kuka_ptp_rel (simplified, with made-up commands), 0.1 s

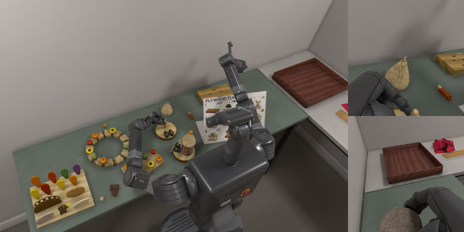R joints 67 30 -17 55 -18 -97 114, 624 -578 276, 55 -33 -77, -52 -86 0, 54, tips 15 10 124, 24 79 125, 7 79 125, -10 43 56, -22 42 51. L joints 43 14 -37 68 81 -52 12, 557 -32 82, -29 -76 -58, -93 35 0, 1, tips 15 -34 124, 16 -54 126, 7 -45 63, -10 -42 56, -22 -42 50. Torso joints 329. Base. Camera -370 525 1374, 55 -37 -75, -49 -87 7

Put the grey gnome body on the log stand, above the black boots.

R: GRIP(39.4)
L: PTP_REL {A1 -0.44, A2 0.86, A3 0.38, A4 0.70, A5 0.21, A6 -0.18, A7 0.00}
L: GRIP(0.3)
